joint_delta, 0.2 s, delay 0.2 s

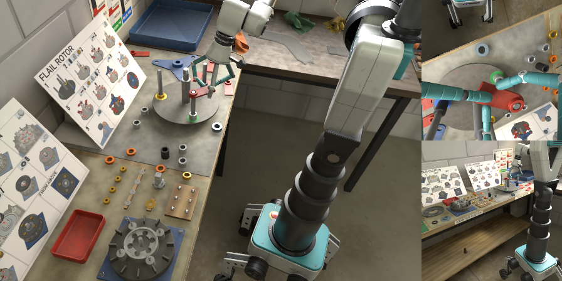R joints 95 47 -106 139 69 -68 46, 449 -50 925, 17 21 -96, 62 73 27, 21, tips 0 -6 157, 22 1 165, -22 3 165. Torso joints 372. Base. Camera 109 739 1624, 25 -64 -73, -91 -41 5

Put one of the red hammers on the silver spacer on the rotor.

R445489453474409533513485t500500500i476497488m525496487 T499 B500500500
